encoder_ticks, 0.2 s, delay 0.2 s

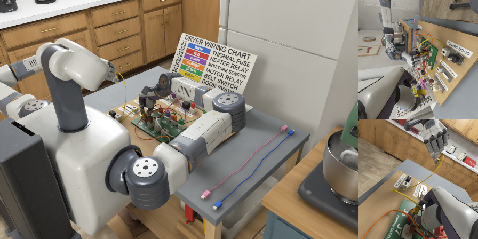R joints 95 7 -98 83 111 -43 -7, 481 180 55, -17 11 -98, 21 98 8, 2, tips 15 34 124, 16 58 126, 6 45 63, -10 43 56, -22 42 51. L joints 92 93 -83 110 132 -52 -110, 504 368 155, 76 -10 -64, 14 99 0, 4, tips 16 -34 124, 16 -61 126, 7 -45 65, -10 -43 58, -21 -41 53. Torso joints 601. Base. Camera -304 -610 789, 65 50 -57, 60 -80 -2
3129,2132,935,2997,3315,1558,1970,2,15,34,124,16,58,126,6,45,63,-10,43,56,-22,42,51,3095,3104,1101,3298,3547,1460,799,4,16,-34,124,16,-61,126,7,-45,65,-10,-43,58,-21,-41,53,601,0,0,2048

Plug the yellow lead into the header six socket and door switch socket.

3125,2126,928,2990,3314,1554,1975,0,19,64,111,22,26,110,6,44,63,-10,43,56,-22,42,52,3095,3101,1100,3293,3548,1459,798,0,16,-38,123,17,-55,124,7,-45,64,-10,-43,58,-21,-41,52,601,0,0,2048
